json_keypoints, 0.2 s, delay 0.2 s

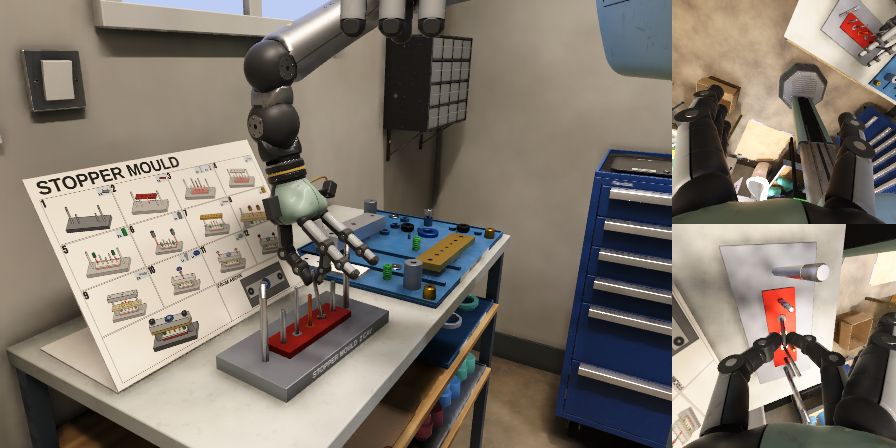R 501 -71 102, -27 13 -96, -85 43 30, 3, tips 0 -11 145, 23 101 131, 0 10 147, -23 95 136. L 373 241 446, 0 0 -100, 0 -100 0, 126, tips 0 76 145, 23 -74 147, 0 -74 147, -23 -74 147. Base. Camera 355 640 418, 15 -94 -31, -99 -15 1
{"right": {"points": [532.9, -86.4, 216.5, 510.7, -76.0, 98.5, 490.9, -66.1, 105.4], "thumb": [0.0, -11.0, 145.3], "index": [23.0, 100.7, 131.0], "middle": [0.0, 9.8, 146.8], "ring": [-23.0, 95.1, 135.5]}, "left": {"points": [372.9, 241.4, 565.9, 372.7, 168.2, 446.0, 372.6, 314.3, 445.8], "thumb": [0.0, 75.7, 144.9], "index": [23.0, -74.0, 146.6], "middle": [0.0, -74.0, 146.6], "ring": [-23.0, -74.0, 146.6]}, "base": [0.0, 0.0, 0.000]}

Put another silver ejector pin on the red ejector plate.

{"right": {"points": [497.9, -67.7, 220.3, 496.6, -69.1, 99.9, 478.8, -60.2, 101.6], "thumb": [0.0, -9.4, 144.6], "index": [23.0, 100.7, 131.1], "middle": [0.0, 6.7, 145.4], "ring": [-23.0, 99.6, 132.0]}, "left": {"points": [372.8, 241.5, 565.9, 372.6, 168.5, 445.8, 372.5, 314.6, 445.9]}, "base": [0.1, 0.2, 0.000]}
